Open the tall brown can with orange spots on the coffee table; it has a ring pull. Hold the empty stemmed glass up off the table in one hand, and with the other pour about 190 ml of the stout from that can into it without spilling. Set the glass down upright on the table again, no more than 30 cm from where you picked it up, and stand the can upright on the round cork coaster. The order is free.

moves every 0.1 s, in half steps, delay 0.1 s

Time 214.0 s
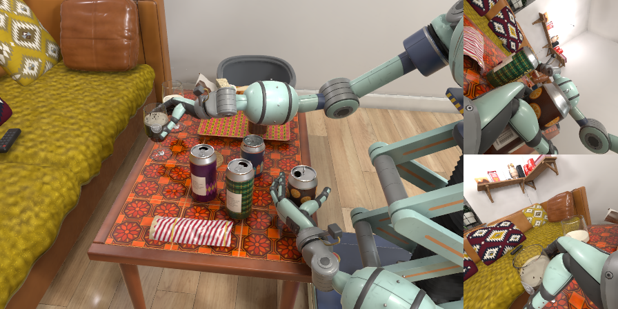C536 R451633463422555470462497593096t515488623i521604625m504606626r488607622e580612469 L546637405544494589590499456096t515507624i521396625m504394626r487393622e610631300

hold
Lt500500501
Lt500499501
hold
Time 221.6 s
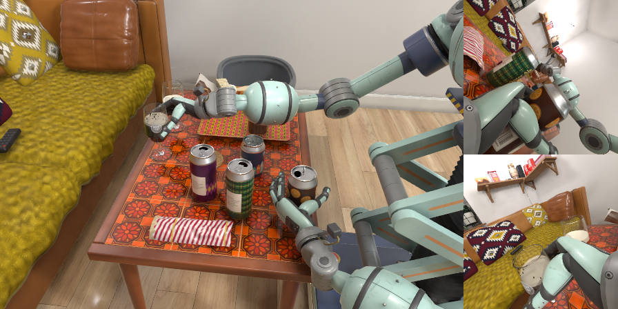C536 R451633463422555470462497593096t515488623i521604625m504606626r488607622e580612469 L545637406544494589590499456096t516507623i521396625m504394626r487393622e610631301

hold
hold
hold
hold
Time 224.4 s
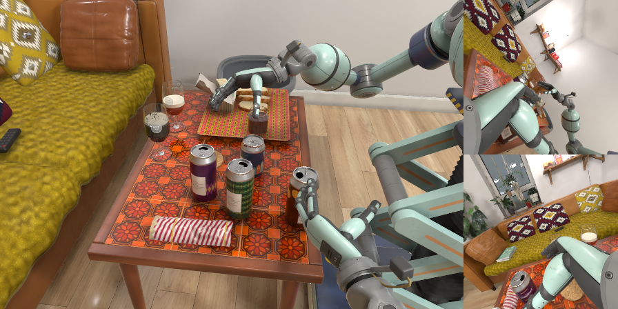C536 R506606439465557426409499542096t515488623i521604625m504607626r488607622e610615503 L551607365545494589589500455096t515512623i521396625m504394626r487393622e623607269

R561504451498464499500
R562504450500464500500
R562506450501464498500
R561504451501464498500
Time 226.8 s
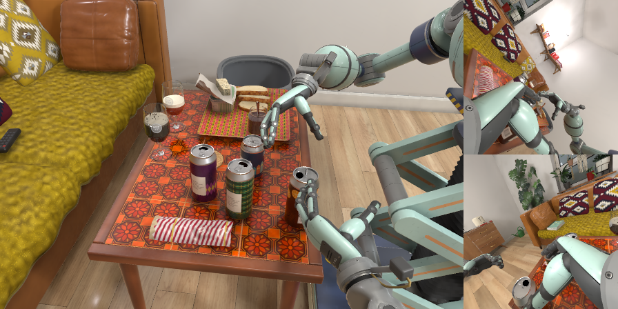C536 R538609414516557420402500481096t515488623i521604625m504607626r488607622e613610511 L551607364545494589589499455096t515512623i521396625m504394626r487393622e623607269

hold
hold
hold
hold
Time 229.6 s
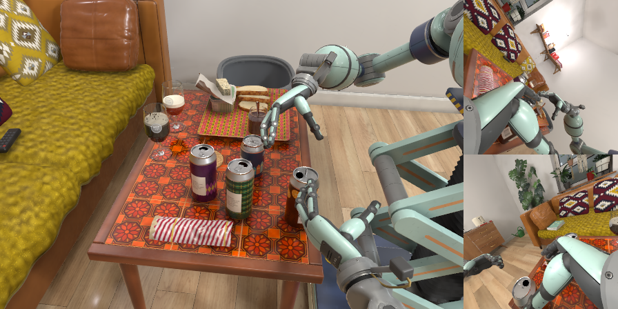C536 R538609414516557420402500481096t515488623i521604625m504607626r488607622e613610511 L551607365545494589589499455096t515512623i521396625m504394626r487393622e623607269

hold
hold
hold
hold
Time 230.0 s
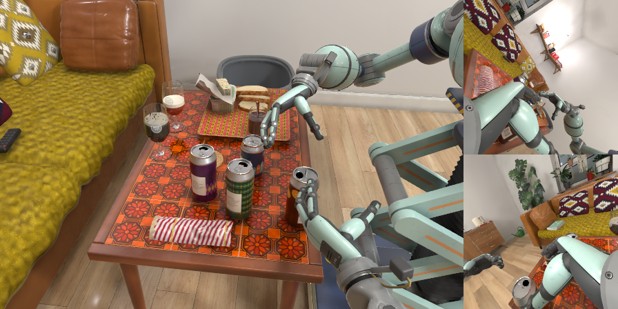C536 R538609414516557420402500481096t515488623i521604625m504607626r488607622e613610511 L551607365545494589589499455096t515512623i521396625m504394626r487393622e623607269

hold
hold
hold
R505508493
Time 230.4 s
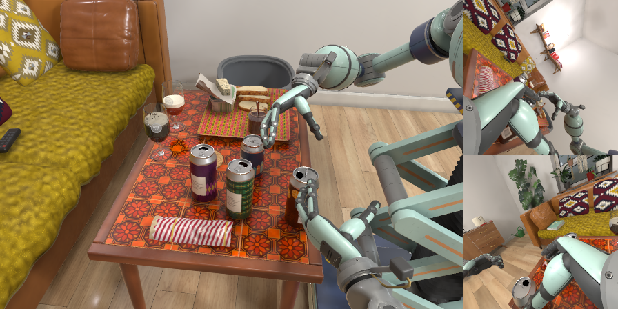C536 R538609414516557420402500481096t515488623i521604625m504607626r488607622e613610511 L551607365545494589589499455096t515512623i521396625m504394626r487393622e623607269

R507520486
R509534474
R512548464t500501501i501500500m500498500r500499500
R514558458t499500500i501501500m500500499r500500499
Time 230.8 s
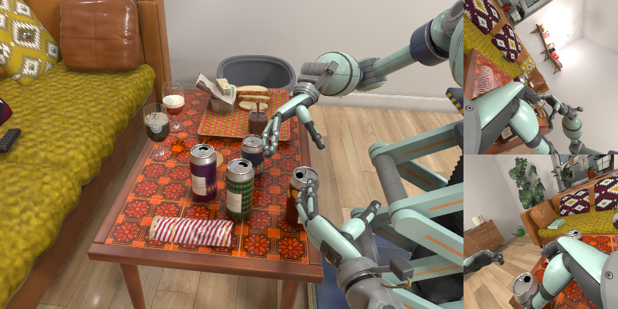C536 R540617408516557420402500481096t515488623i521604625m504606626r488606622e614614507 L551607365545494589589499455096t515512623i521396625m504394626r487393622e623607269

R515560457t500502501i501500500m500498500r500498500
R514554458r500499500
R512544464500500500500t500502501i500498501r500498500
R510534470t500503501i499498501m501500500r500497500
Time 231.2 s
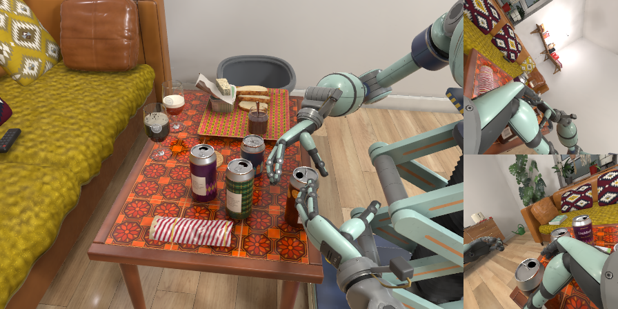C536 R542627401516557419402500481096t515490624i522604625m504605626r488605622e616620502 L551607365545494589589499455096t515512623i521396625m504394626r487393622e623607269

R508524477t500508502i499495501m500499500r500496500
R506516483t500501501i499500500r500499500
R504508489t500501500i500499500m500496500r500498500
Rt500503501i500498501m500499500
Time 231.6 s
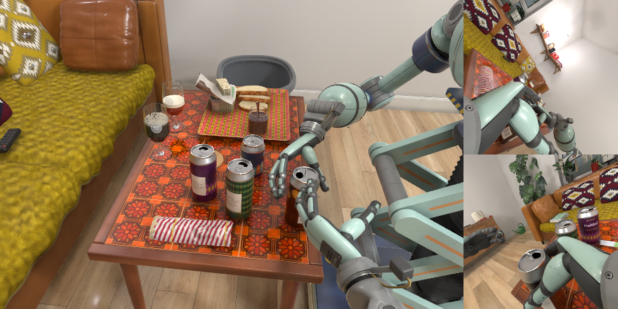C536 R543632396516557419402500481094t515494625i521601626m504604626r488602622e617623498 L551607364545494589589499455096t515512623i521396625m504394626r487393622e623607269

Rt500513503i500492502m500498501
Rt500499500i500500499m500498500
R503498499t500501500i501500500m500498500
Rt500507501i500497501m500497500
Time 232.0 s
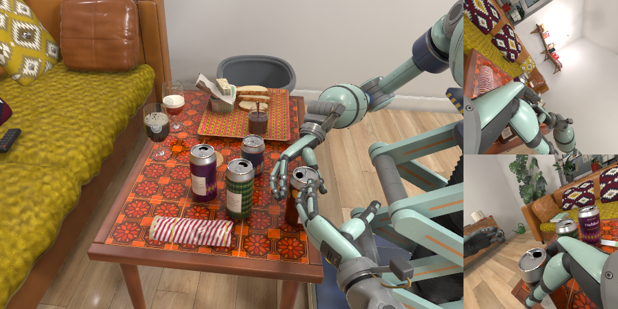C536 R543633396516557419402500481085t515499626i521597626m504600626r488600621e618624497 L552607364545494589589499455096t515512623i521396625m504394626r487393622e623607269

Rt500517502i500491502m500495500
Rt500494498i500502499m500500499
Rt500487497i500504498m500498499r500496500
Ri500504498m500496500r500495500
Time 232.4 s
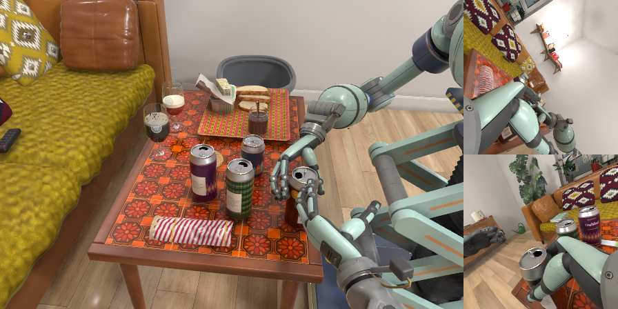C536 R543633396516557419402500481078t515503626i521595627m504598625r488600621e618624497 L552607365545494589589499455096t515512623i521396625m504394626r487393622e623607269

Ri500499499m500495500r500495500
Ri500497500m500495500r500495500
Ri500496500m500495500r500495500
Ri500496500m500495500r500495500
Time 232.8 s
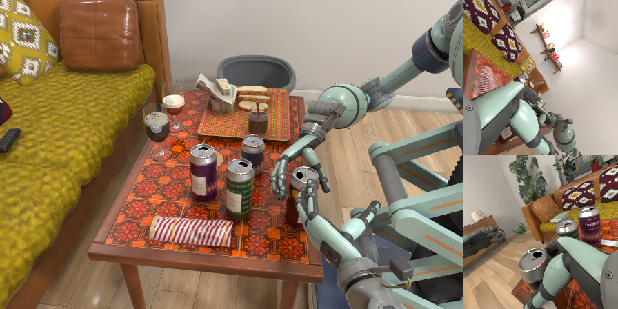C536 R543633396516557419402500481085t515493624i521595626m504592625r488593621e618624497 L551607365545494589589500455096t515512623i521396625m504394626r487393622e623607269

Ri500496500m500495500r500495500
Ri500496500m500495500r500495500
Ri500496500m500495500r500495500
Ri500496500m500495500r500495500
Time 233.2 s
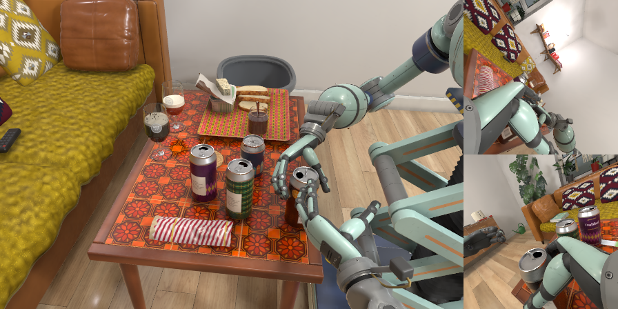C536 R543633396516557419402500481079t515493624i521589626m504586625r488587621e618624497 L551607365545494589589500455096t515512623i521396625m504394626r487393622e623607269

Ri500496500m500495500r500495500
Ri500496500m500501500r500495500
Ri500496500m500501500r500495500
Ri500496500r500495500
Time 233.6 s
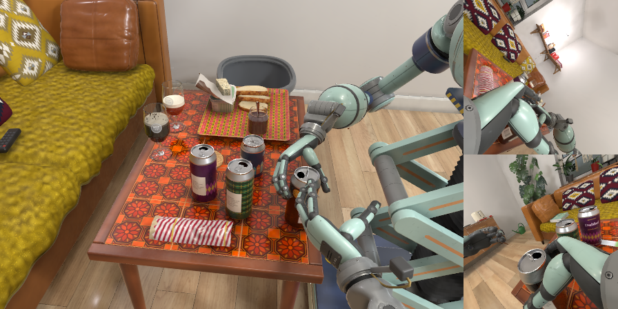C536 R543633396516557419402500481076t515493624i521584626m504583625r488581621e618624497 L551607364545494589589499455096t515512623i521396625m504394626r487393622e623607269

Ri500496500r499500500
Ri500495500
Ri500495500r500502500
Ri500495500
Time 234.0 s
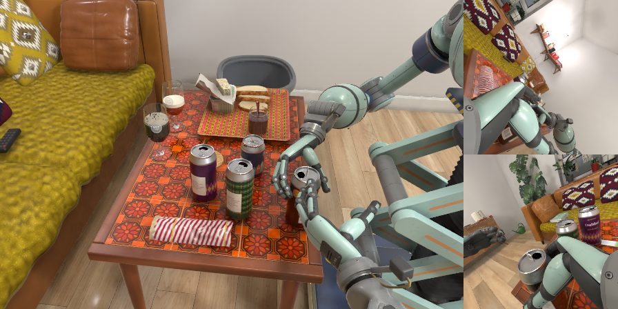C536 R543633396516557419402500481074t515493624i521579626m504584625r487581622e618624497 L551607364545494589589499455096t515512623i521396625m504394626r487393622e623607269

Rt500508502i500497500m500498500r500499500
Rt500515502i500495499m500496499r500498500
Rt500520502i500493498m500495499
Rr500498500
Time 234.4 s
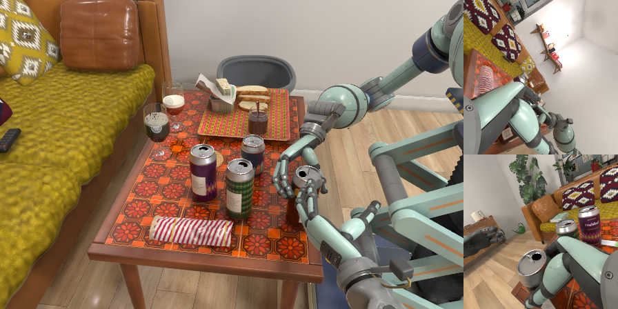C536 R543633396516557419402500481062t515502626i521576625m504581625r487580622e618624497 L551607364545494589589499455096t515512623i521396625m504394626r487393622e623607269

Rt500512500i500489498m500495500r500497500
Rt500510500i500488498
Ri500487498m500495499
Rt500511500m500495499r500497500
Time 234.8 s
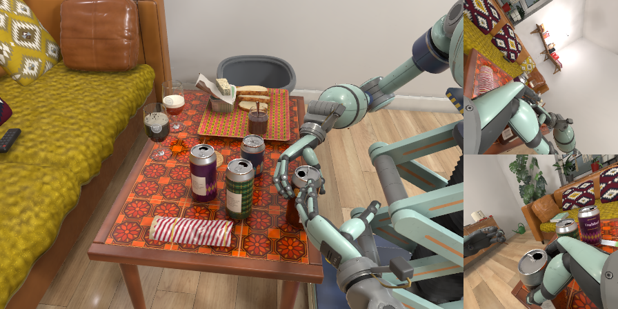C536 R543633396516557419402500481058t515504626i521575625m504579625r487578622e618624497 L551607364545494589589499455096t515512623i521396625m504394626r487393622e623607269

Rt500512500
hold
hold
hold
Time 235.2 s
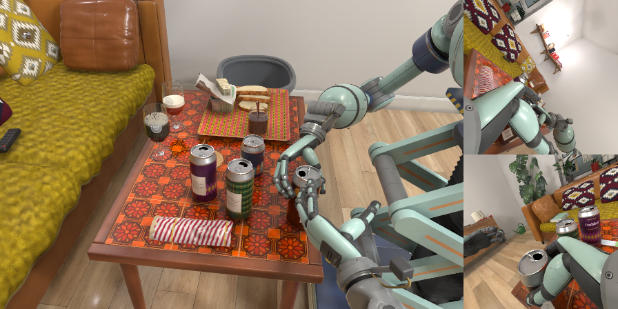C536 R543633396516557419402500481057t515504625i521574625m504578625r487577622e618624497 L551607364545494589589499455096t515512623i521396625m504394626r487393622e623607269

hold
hold
hold
hold
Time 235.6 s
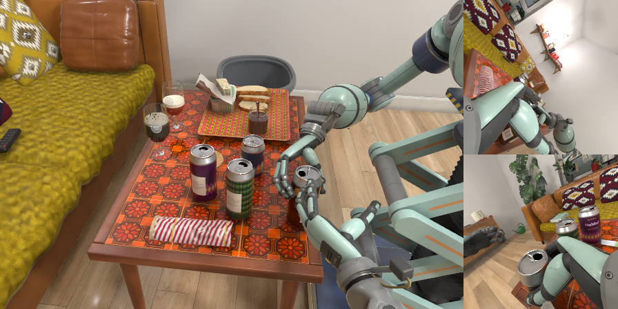C536 R543633396516557419402500481057t515504625i521574625m504578625r487577622e618624497 L551607364545494589589499455096t515512623i521396625m504394626r487393622e623607269

hold
Rt500513500i499491498r500497499
hold
hold
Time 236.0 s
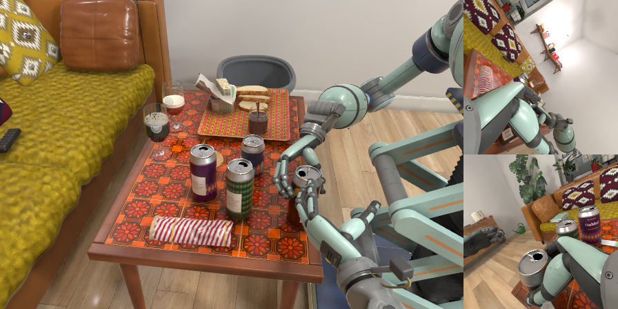C536 R543633396516557419402500481057t515504625i521574625m504578625r487577622e618624497 L551607364545494589589499455096t515512623i521396625m504394626r487393622e623607269

hold
hold
hold
hold
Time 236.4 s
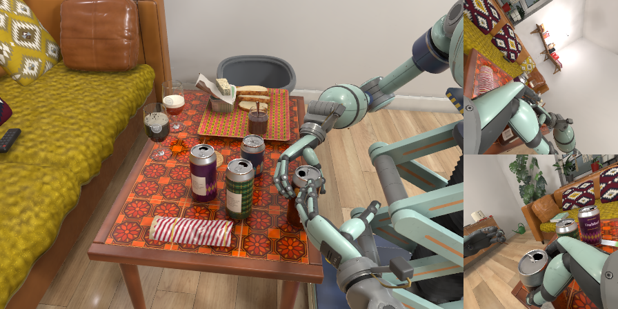C536 R543633396516557419402500481057t516504625i521574625m504578625r487576621e618624497 L551607364545494589589499455096t515512623i521396625m504394626r487393622e623607269

hold
hold
hold
hold
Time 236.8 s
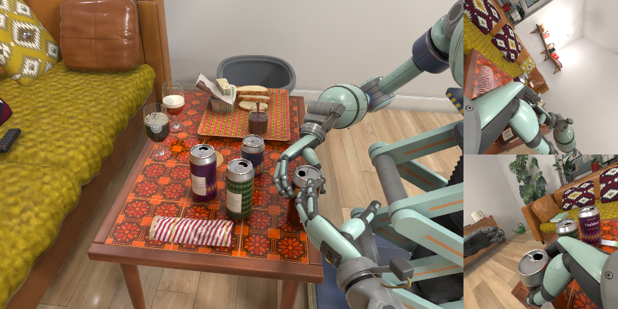C536 R543633396516557419402500481057t516504625i521574625m504578625r487576621e618624497 L551607364545494589589499455096t515512623i521396625m504394626r487393622e623607269

hold
hold
hold
hold
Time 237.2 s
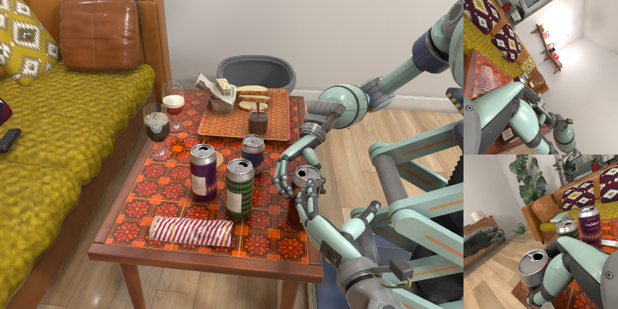C536 R543633396516557419402500481057t516504625i521574625m504578625r487576621e618624497 L551607364545494589589499455096t515512623i521396625m504394626r487393622e623607269

hold
hold
hold
hold
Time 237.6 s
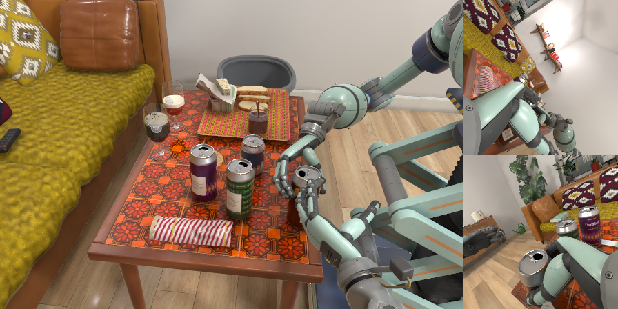C536 R543633396516557419402500481057t516504625i521574625m504578625r487576621e618624497 L551607364545494589589499455096t515512623i521396625m504394626r487393622e623607269

hold
hold
hold
hold
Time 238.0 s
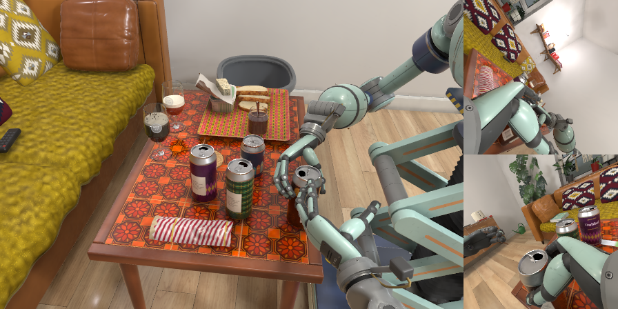C536 R543633396516557419402500481057t516504625i521574625m504578625r487576621e618624497 L551607364545494589589499455096t515512623i521396625m504394626r487393622e623607269

hold
hold
hold
hold
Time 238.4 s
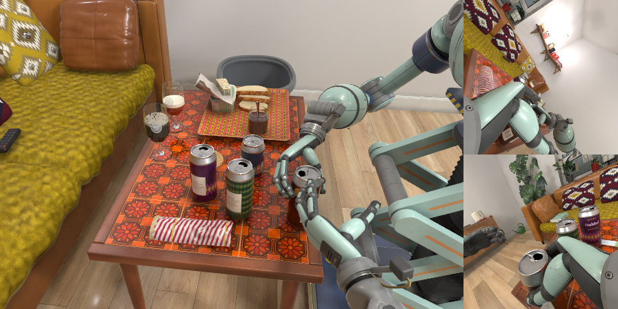C536 R543633396516557419402500481057t516504625i521574625m504578625r487576621e618624497 L551607364545494589589499455096t515512623i521396625m504394626r487393622e623607269

hold
hold
hold
R502490501t499513500i500491499r501498500
